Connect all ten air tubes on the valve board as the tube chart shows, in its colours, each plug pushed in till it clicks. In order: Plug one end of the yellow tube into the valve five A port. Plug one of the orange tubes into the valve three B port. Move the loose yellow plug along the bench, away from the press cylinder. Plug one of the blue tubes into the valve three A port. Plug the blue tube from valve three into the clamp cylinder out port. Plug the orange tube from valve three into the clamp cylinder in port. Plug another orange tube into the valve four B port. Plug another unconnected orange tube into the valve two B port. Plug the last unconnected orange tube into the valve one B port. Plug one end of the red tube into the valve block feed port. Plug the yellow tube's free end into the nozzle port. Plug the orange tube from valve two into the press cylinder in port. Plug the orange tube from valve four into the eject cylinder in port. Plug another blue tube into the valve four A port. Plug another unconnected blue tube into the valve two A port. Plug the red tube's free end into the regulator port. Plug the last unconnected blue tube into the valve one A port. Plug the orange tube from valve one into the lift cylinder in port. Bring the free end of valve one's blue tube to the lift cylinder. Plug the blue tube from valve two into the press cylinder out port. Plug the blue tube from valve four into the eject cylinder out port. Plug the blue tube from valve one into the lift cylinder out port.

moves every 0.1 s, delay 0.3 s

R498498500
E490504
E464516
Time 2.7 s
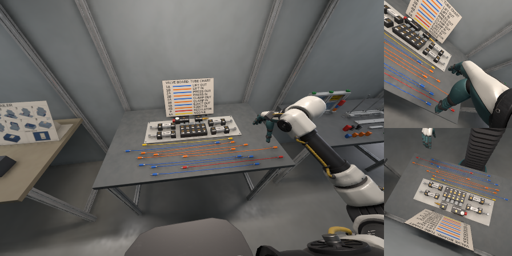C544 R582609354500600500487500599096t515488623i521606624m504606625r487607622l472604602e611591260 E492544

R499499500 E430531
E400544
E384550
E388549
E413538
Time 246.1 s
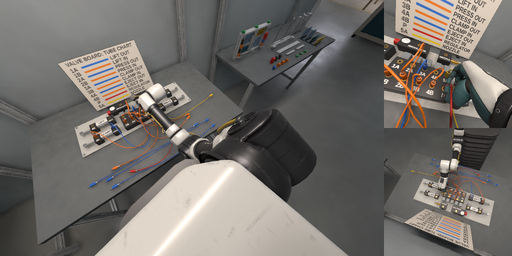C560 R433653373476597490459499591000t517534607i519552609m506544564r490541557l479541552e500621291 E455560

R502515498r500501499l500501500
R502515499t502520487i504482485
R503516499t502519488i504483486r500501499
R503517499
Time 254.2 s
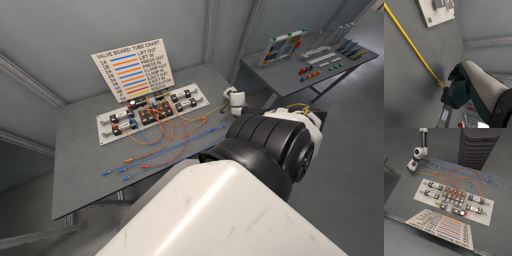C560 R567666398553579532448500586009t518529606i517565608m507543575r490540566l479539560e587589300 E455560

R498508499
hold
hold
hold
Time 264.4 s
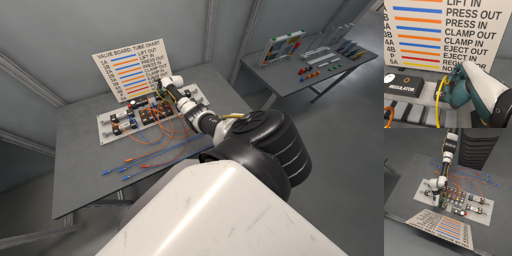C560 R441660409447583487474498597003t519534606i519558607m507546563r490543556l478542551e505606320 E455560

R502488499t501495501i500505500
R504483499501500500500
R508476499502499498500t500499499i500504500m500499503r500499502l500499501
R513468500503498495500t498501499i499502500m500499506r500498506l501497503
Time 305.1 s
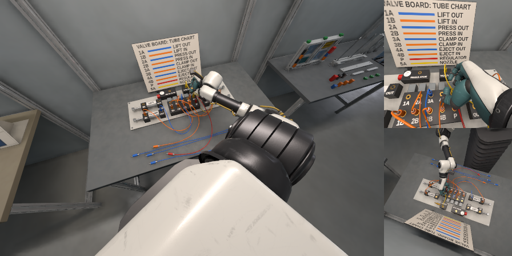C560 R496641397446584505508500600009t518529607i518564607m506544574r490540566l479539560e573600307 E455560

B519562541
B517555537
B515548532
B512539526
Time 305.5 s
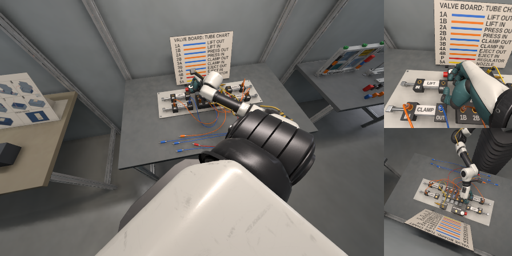C560 R497641398446584505508500600009t518529607i518564607m506544574r490540566l479539560e574600308 E455560

B509528519
B505517511
hold
hold
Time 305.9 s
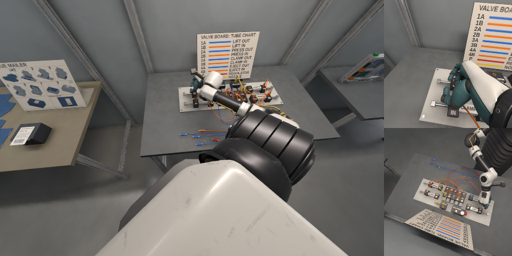C560 R498641398446584505508500600009t518529607i518564607m506544574r490540566l479539560e575600309 E455560

hold
hold
hold
hold
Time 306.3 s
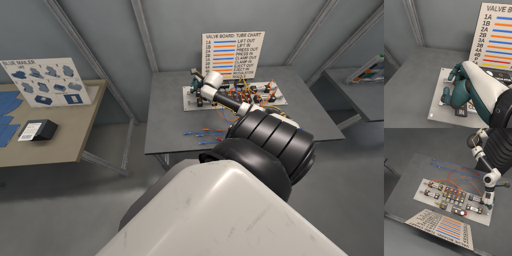C560 R497641398445584504508500600009t518529607i518564607m506544574r490540566l479539560e572600308 E455560

hold
hold
hold
hold
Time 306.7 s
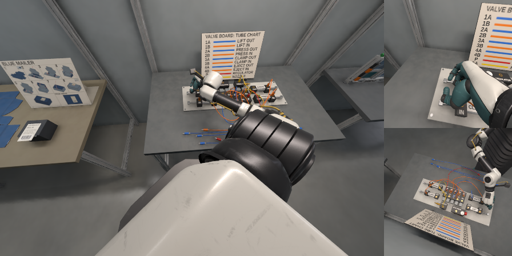C560 R497641398446584505508500600009t518529607i518564607m506544574r490540566l479539560e573600308 E455560

hold
R498500489
R497502477500500499500
R497504463500499498500
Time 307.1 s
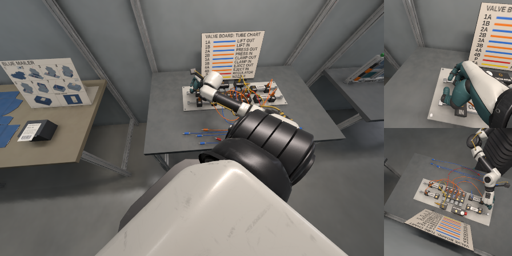C560 R497641398446584505508500600009t518529607i518564607m506544574r490540566l479539560e573600308 E455560

R497504455500498497500
R496505448500497495500
R495505446500496494500
R495506445500496494500
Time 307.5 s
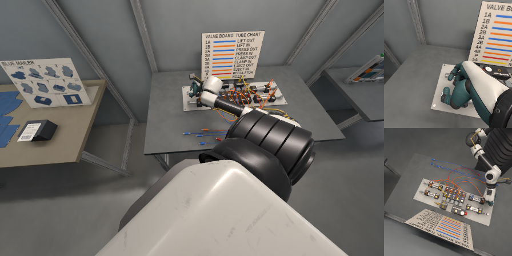C560 R496643386448585504507500600009t518529607i518564607m506544574r490540566l479539560e578599302 E455560

R495507445499496494500
R494510446499496494500
R494514447499495493500
R495520450500495493500
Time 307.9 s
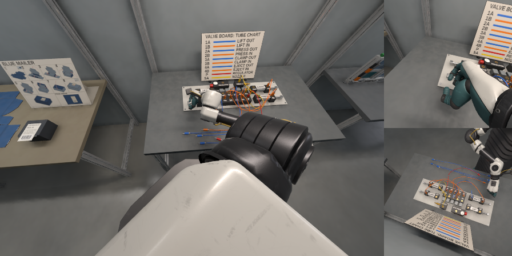C560 R495645365454589502503499600009t518529607i518564607m506544574r490540566l479539560e581603291 E455560

R495526453500496494500
R496531461499497495500
R496532470499497496500
R497529481
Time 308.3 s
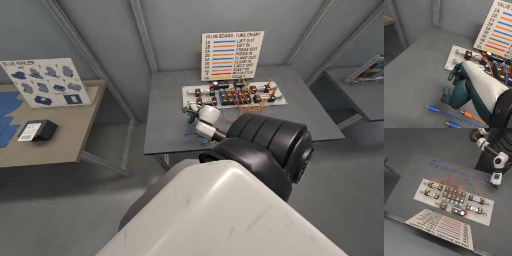C560 R494653346462593500497499600009t518529607i518564607m506544574r490540566l479539560e572616267 E455560

R498523489500499499500
R499514496
R499505499
hold
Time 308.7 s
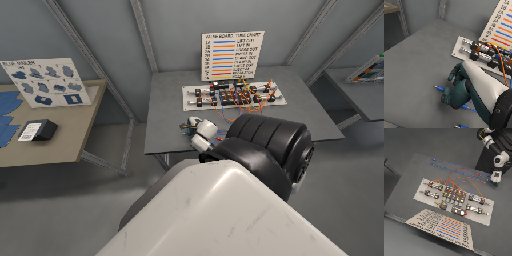C560 R493664337466594498494500600009t518529607i518564607m506544574r490540566l479539560e564620252 E455560

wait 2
R498499500
hold
R498499501
hold
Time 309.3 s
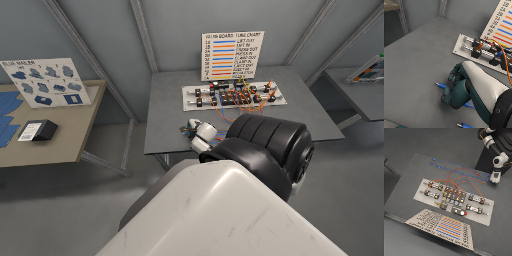C560 R493666337465594498494500600009t518529607i518564607m506544574r490540566l479539560e563620251 E455560

R498499500
hold
hold
R497504499
R496510498500501499500
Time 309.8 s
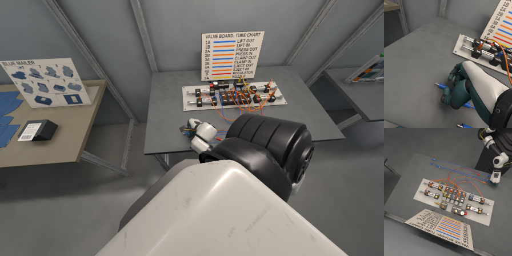C560 R493666337465594498494500600009t518529607i518564607m506544574r490540566l479539560e563620251 E455560

R496515498
R497515499
R498512500
R499508500
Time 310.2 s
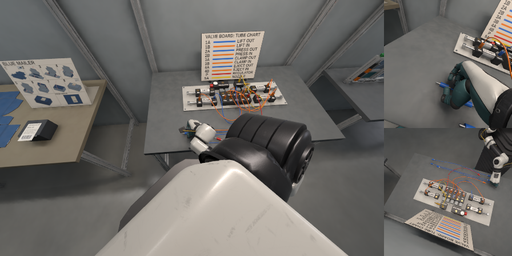C560 R492669336466594498495500600009t518529607i518564607m506544574r490540566l479539560e560621249 E455560

R499504500
hold
hold
Rt499505500i500495500
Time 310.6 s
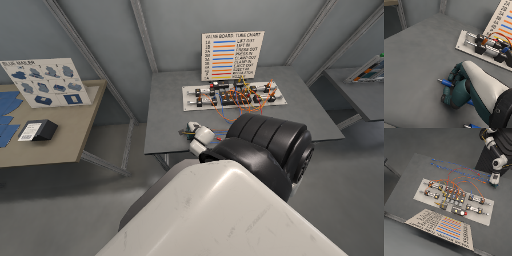C560 R492673336466594498495500600009t518529606i518564607m506544574r490540566l479539560e559621249 E455560

hold
Ri500495500
Ri501495500
Rt500499499i500499499l500500499
Rt500501499i500497498m500500497r500500497l500500498
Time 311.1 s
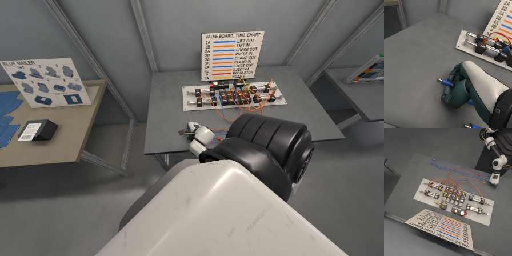C560 R492673336466594498495500600004t518533606i518560608m507544574r490540566l479539560e559621249 E455560

R499500500i500498498l500500497
Rt500503499i500497499m500500497r500500497
Rt500503499m500500497r500500497l501501497
Rt500501500m500500497r500500497
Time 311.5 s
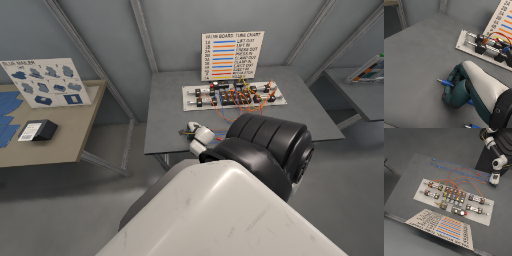C560 R492673336466594498495500600003t518533606i518559607m507544573r490540564l479539558e559621249 E455560

Ri500498500m500500497r500501498l500501498
hold
R499496500501500500500t501503498i501496498
R499490500502500501500t501507496i502492496m500500499r500501499l500500499
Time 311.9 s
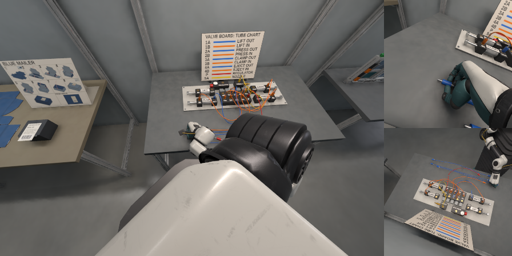C560 R492673336466594498495500600002t518534606i518559607m507544569r490540561l479540555e559621249 E455560

R498479500504499501500t501508496i502491495m500501498r500501498l500501498
R499467500506497501500t500505498i501494497m500500497r500501497
R503460502509495498500m500500497l500501498
R509459505511493493500m500501498r499501498
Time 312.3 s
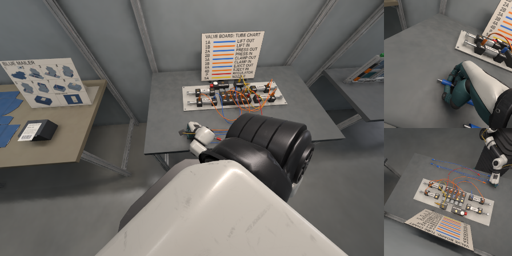C560 R492671336465594500495498600001t518534605i519558607m507544567r490541560l478540554e560621248 E455560

R516465509512493488500m500501498l500501499
R520474512511494485500
R523483513509495482500t501506497i501494497r500501499
R524487514508496481500
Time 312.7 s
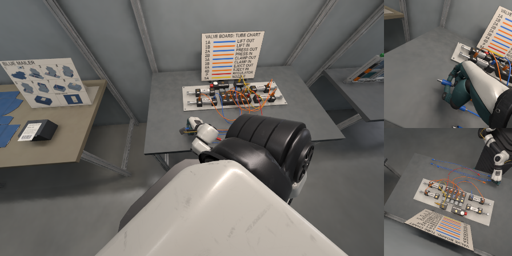C560 R495657338470595509488486598002t518534606i519558607m507545564r490542557l478541552e567617250 E455560

R525489514508496480500
R526492514507497480500
R527494514507498479500
R528494515506500480500
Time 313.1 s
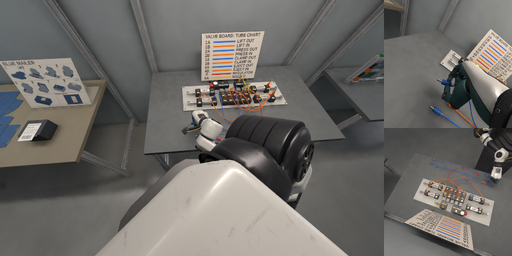C560 R505650343491598520477479595002t518534606i519558607m507545563r490543556l478542551e575613258 E455560

R529494515505501479500
R530494516504502479500
R530495515504503479500
R531494515504504479500
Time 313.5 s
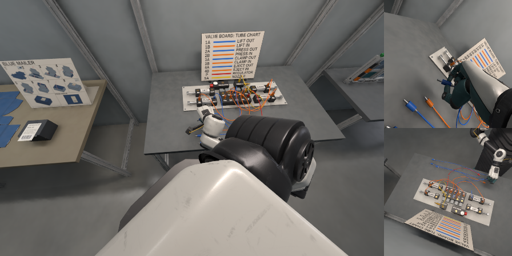C560 R517648349517595528469478592002t518534606i519558607m507545563r490543556l478542551e581609266 E455560

R532493515503505480500t501507497i501493497
R533492515502506480500t501506497i501494497l500500499
R533493515502508480500
R533493514502509480500t501508496i501492496
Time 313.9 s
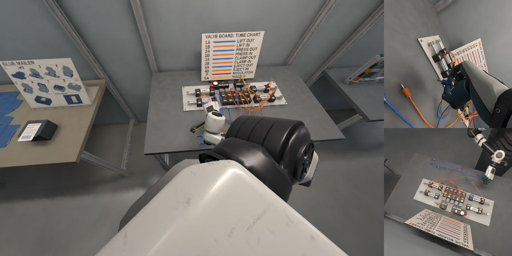C560 R531646355543585531467483593002t518534606i519558607m507545563r490543556l478542551e585605273 E455560

R533492513501511481500t500510496i501491495
R534492513500511482500t500508496
R534492512500513483500t501509495
R533492512500514484500t501508496
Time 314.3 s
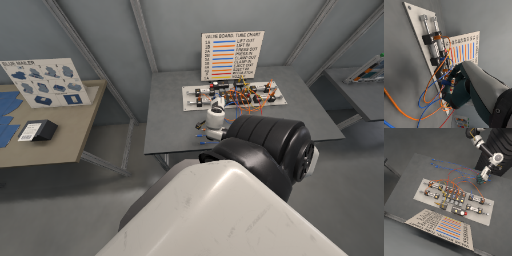C560 R545643360566570527473488596002t518534606i519558607m507545563r490543556l478542550e585603280 E455560

R532492512500515485500t502509496
R531491513500515485500t501508496
R531491515500516486500t501509496
R531491518500517487500t501511495i502489494
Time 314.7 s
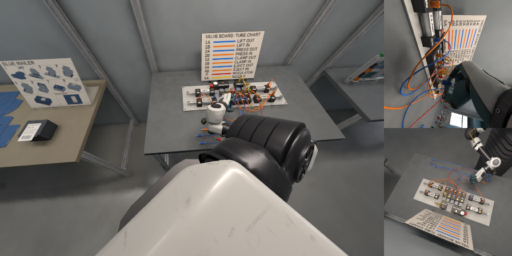C560 R560639365583554513489493599001t518535605i518558607m507545563r490543556l478542550e584602287 E455560

R531490523500518489500t501510495i502490494
R532489529501518491500t501511495
R530488538501518495500t501512494i502488493
R525489546502516500500t502514492i503487492
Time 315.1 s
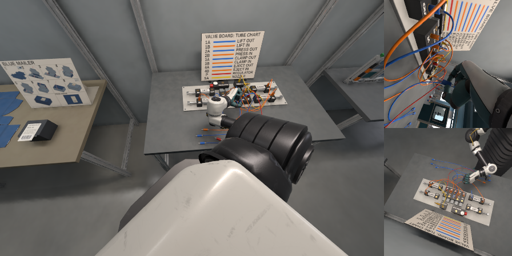C560 R573636370592538494510493599001t518535606i518557607m507545563r490543556l478542550e579603294 E455560

R519490554503512506500t502513493
R514493556505506510500t503515492i500486492
R510502554505500514500
R506517548504496517500
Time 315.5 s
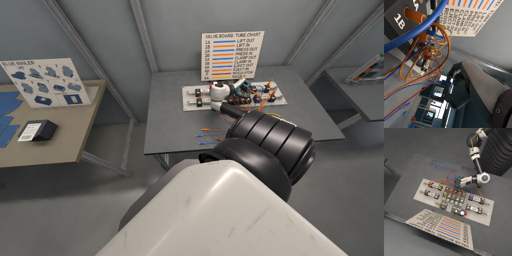C560 R584632384590534472532492594001t517535606i520557607m507545563r490543556l478542550e569603308 E455560

R503530536502493518500
R500538522500492516500
R499537510499493512500
R498531504500494509500
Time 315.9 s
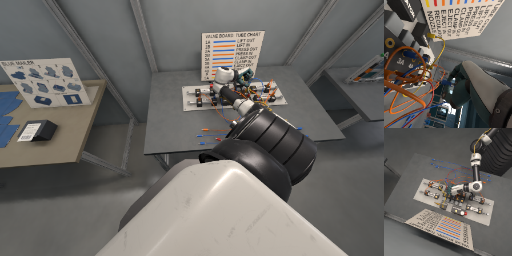C560 R588636404581551472536494593001t518535606i519557607m507545563r490543556l478542550e559601318 E455560

R498519502501495506500
Rt501514493i503487493
R499501499t501509496i502491496
Rt500507497i501493497
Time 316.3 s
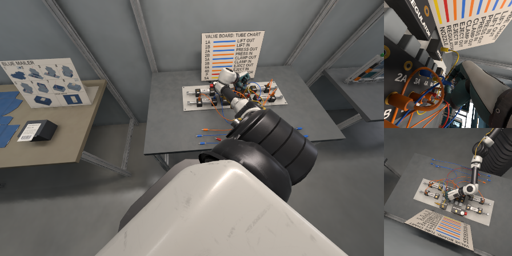C560 R588650409575563478529500596001t518535606i519557607m507545563r490543556l478542550e556602318 E455560

R499498499
hold
hold
hold
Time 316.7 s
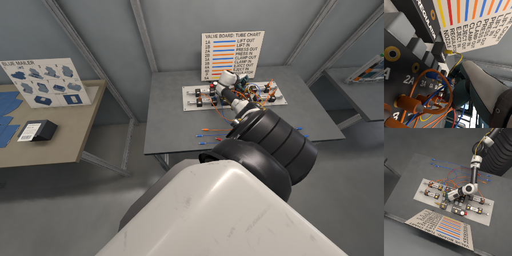C560 R588652409574564479527500596002t518534606i518557608m507545563r490543556l478542550e557602317 E455560

hold
hold
R501502500
R501505501t501507497
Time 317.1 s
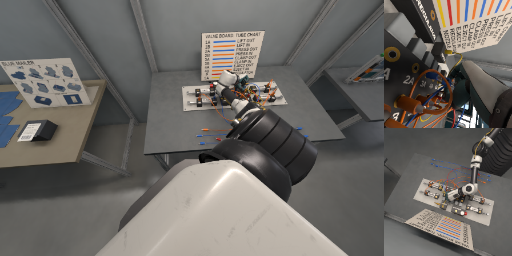C560 R588652409574564479527500596002t517534606i518557608m507545563r490543556l478542550e557602317 E455560

R501507500i501494497
R498505499t501506498
R497503498
R495502498t501506497
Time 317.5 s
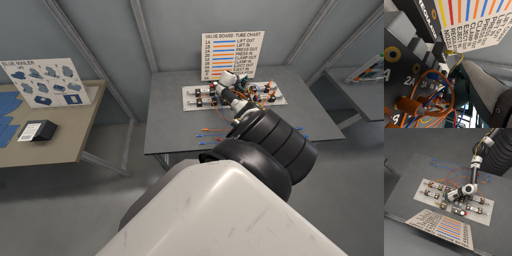C560 R589653410574564479527500596002t517534606i518557608m507545563r490543556l478542550e554603318 E455560

R494502499t501507496i501493496
R492502499t502508496i502492496
R490502500t502509496i502491495
R490501500t502508497i502492496
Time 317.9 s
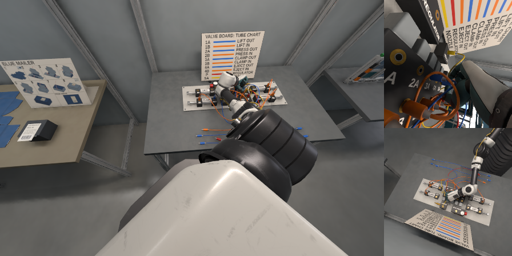C560 R588654410574564479527499596002t517534606i518557608m507545563r490543556l478542550e553603319 E455560

R493503500t502509496i501491495
R497504499t502510496i501490495
R499504498t502511495i502489494
hold
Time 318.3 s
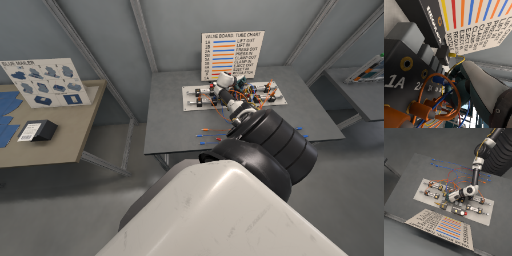C560 R585655411574564479527500596002t517534606i519557608m507545563r490543556l478542550e550604319 E455560

hold
hold
hold
hold
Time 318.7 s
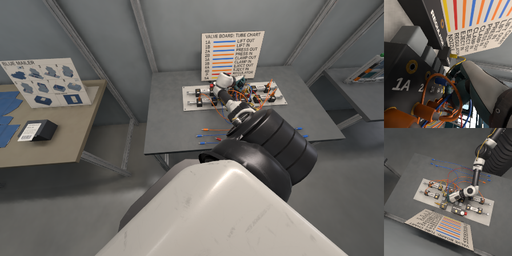C560 R585656411574564480527499596002t516534606i521558609m507545563r490543556l478542550e550604320 E455560

hold
R499501497
R499502496t503516492i501484490m500500501l501499501
R499505495t504521488i502480486
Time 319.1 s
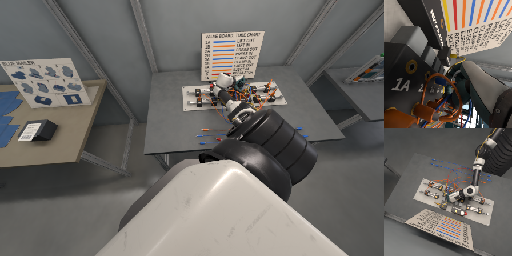C560 R585656411574564480527499596002t516534606i521558609m507545563r490543556l478542550e550604320 E455560

R499508495t505521487i503479485
R499510495t505521487m500500499
R499513495l500501500
R499515495
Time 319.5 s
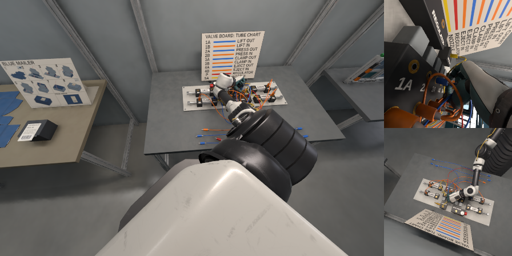C560 R585657410574564480527499596001t515535606i518558609m507545564r490543556l478541551e550604319 E455560

R499515495
R499515495
R499517494
hold
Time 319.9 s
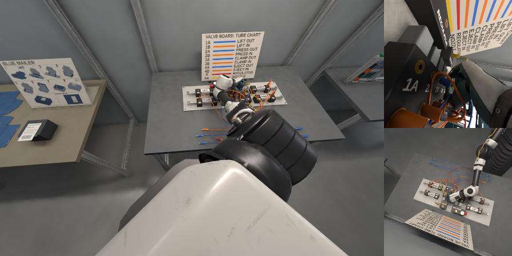C560 R585659411574564480527498596001t515535605i518558609m507545562r490543556l478542551e548605320 E455560

hold
hold
R499505497t506518491i504480487m500500501r500500501l501499501
R499498499t505509496i502490493m500499505r500500503l501498503
R499495499t504498501i500502498m500499506r500496506l501498506
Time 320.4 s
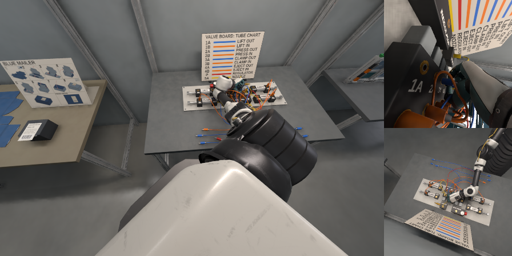C560 R585660411574564481527498596001t513536605i518558609m507545562r490543556l478542551e548605321 E455560

R498494499t504494503i500506499m500498508r500497508l501498507
R495490499500501499500t503493503i499507500m500500507r500498507l500499505
R492485500501502498500t502494502i499506500r500500506
R486476501504504497500t501497499m499501503r500500504l500500501
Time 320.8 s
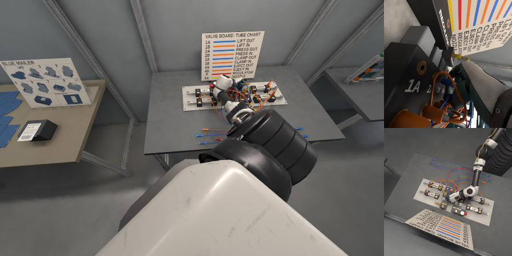C560 R584659410574564480527500596003t516533606i518560607m507543569r490540562l479540557e548605319 E455560

R480468501508505496500i500501500r500500501
R476459495513506494500t500501498i500499500r500500499
R474456486516505492500
R473462474517500493500t499502500
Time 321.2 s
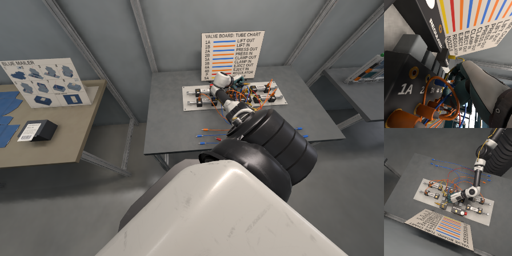C560 R580651411575563479531494595012t518527607i517566607m506544574r490540568l479539559e548605319 E455560

R473473465516495494500
R475484460513489496500
R477492461510485499500
R478497464507481501500
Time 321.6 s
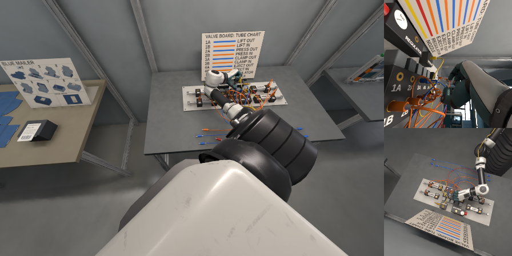C560 R570637403580560493530471591010t517529606i518565608m506544574r490540566l479539559e556608311 E455560

R479499466504479501500
R478501466501479502500
R478501466499479502500
R475504461497479504500
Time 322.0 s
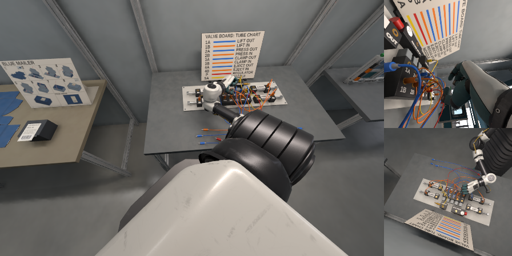C560 R561636391579559518509460591010t517529606i518565608m506544574r490540566l479539559e571608298 E455560

R472506457496480506500
R469508456496484512500
R469510456495489516500
R471513461495493520500
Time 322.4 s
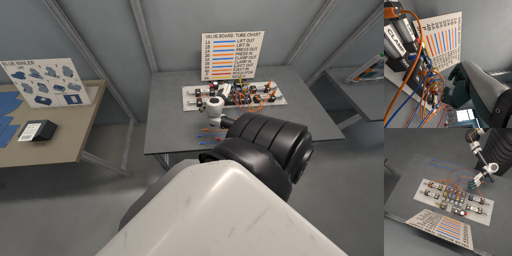C560 R551637377568563537485462591010t517529606i518565608m506544574r490540566l479539559e584601288 E455560

R475515467494496521500
R478515472493498521500
R480515476492500521500
R482516479492501520500
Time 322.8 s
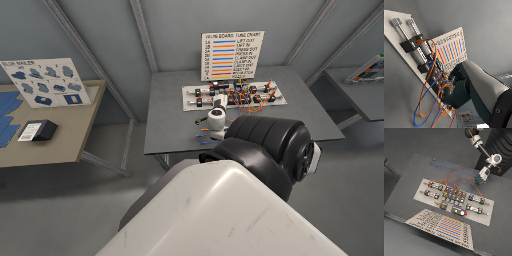C560 R540642362547579540484463592010t517529606i518565608m506544574r490540566l479539559e587601277 E455560

R484516482492500520500
R485516484491499520500
R486515485491498520500
R487516486490498519500
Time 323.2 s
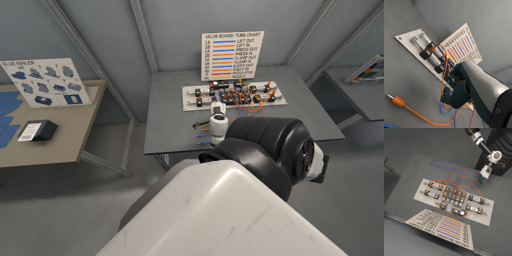C560 R532649354523592531493469595010t517529606i518565608m506544574r490540566l479539559e589600271 E455560

R488516487490498519500
R488516489490498519500
R489517489489499519500
R491517491489500517500
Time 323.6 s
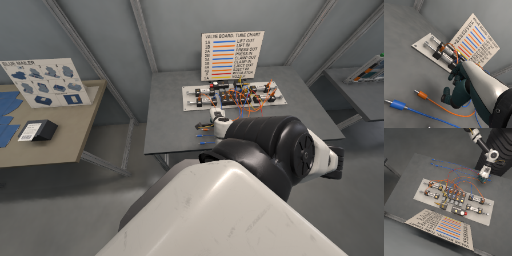C560 R527656348497598520498480598010t517529606i518565608m506544574r490540566l479539559e595591275 E455560

R493516493490502515500
R494513495492502512500
R495510496494502509500
R496506498496501505500
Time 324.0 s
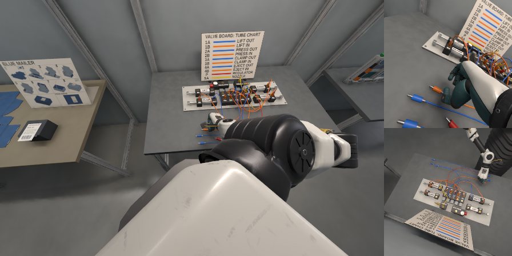C560 R523663344474596506501494600010t517529606i518565608m506544574r490540566l479539559e598585279 E455560

hold
R498500500
R499499500500500500500
hold
